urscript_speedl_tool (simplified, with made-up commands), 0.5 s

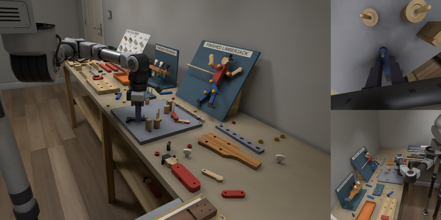R -89 407 784, 0 100 -1, 4 -1 -100, 17. Base. Camera 440, 2 43 90, 100 -5 0

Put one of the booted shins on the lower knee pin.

speedl(in_tool([0.000, 0.000, 0.001, 0.00, 0.00, 0.00]), a=5)
rq_move(181)
set_base([0.000, 0.000, 0.000])
